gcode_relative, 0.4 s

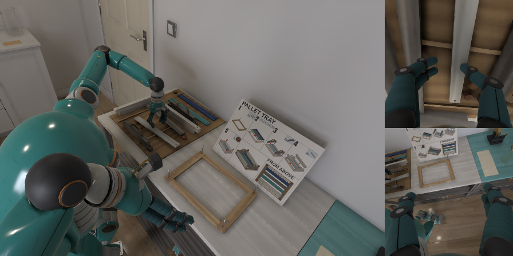R 283 -323 1258, 63 25 -73, 31 -95 -6, 126, tips 0 -75 146, 12 74 147, -12 74 147. L 390 351 873, 1 -3 -100, -86 -51 1, 43, tips 0 31 145, 12 -29 147, -12 -29 147. Base. Camera 220 -587 1683, 28 70 -66, 95 -29 10

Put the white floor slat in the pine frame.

T2 G91 G1 X-13.3 Y-19.2 Z-3.4 A-0.3 B-0.7 C0.7 S43.3
